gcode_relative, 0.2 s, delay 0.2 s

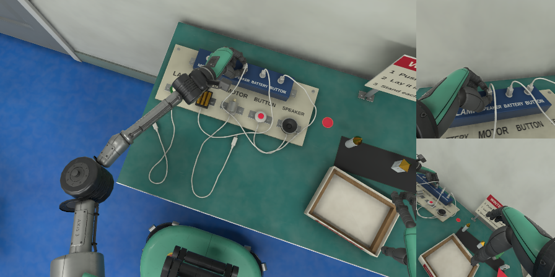R 438 -313 295, 34 6 -94, 93 16 34, 96, tips 15 -12 123, 21 106 124, 4 106 125, -13 107 122, -28 104 102. L 764 82 64, 25 -60 -76, -97 -16 -19, 0, tips 17 -38 123, 17 -59 125, 7 -45 62, -10 -43 56, -22 -42 51. Base. Camera 366 49 994, 17 7 -98, 31 -95 -1

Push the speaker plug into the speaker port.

T2 G91 G1 X-0.5 Y0.6 Z1.1 A0.0 B0.0 C0.0 S3.1
T2 M100 (thumb) 0.1 1.9 0.6
T2 M100 (index) 0.1 -2.1 0.3
